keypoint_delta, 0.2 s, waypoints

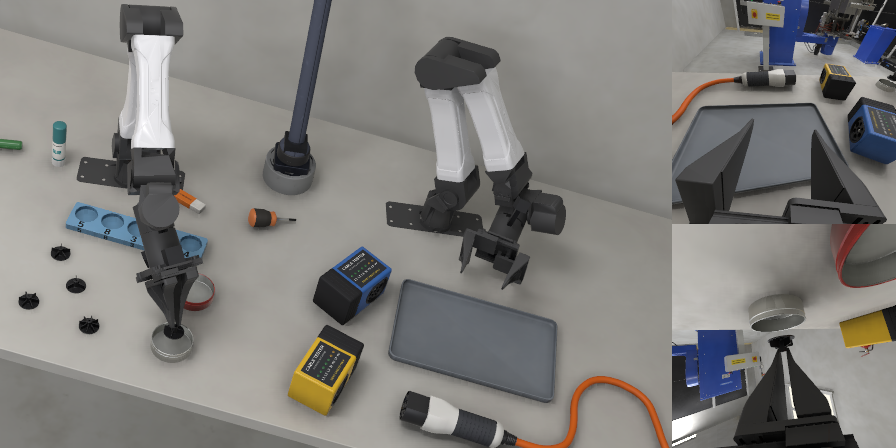R 22 1404 1130, 40 58 -71, 87 0 49, 8. L 553 1360 1288, -36 33 -87, -91 8 41, 75. Camera 1467, 15 70 70, 98 -20 0

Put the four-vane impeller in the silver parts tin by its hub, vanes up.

R501507499502503504494503499
